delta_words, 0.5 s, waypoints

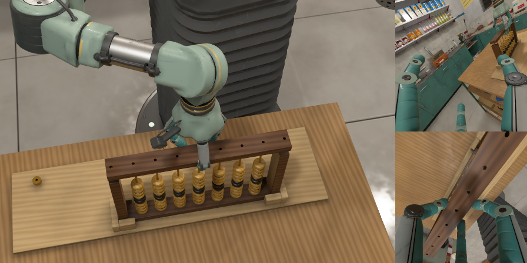R 4 958 562, 1 100 -2, -19 2 98, 48, tips 0 -36 147, 26 15 146, -25 15 145. L 509 873 779, -49 7 -87, -87 4 49, 142, tips 0 82 147, 71 -41 147, -71 -41 147. Camera 2013, 0 85 53, 100 0 0

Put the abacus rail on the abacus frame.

R left 1 down 14 cw 1 close 15t500512497i500493499m501492498 L right 0 tipaway 0
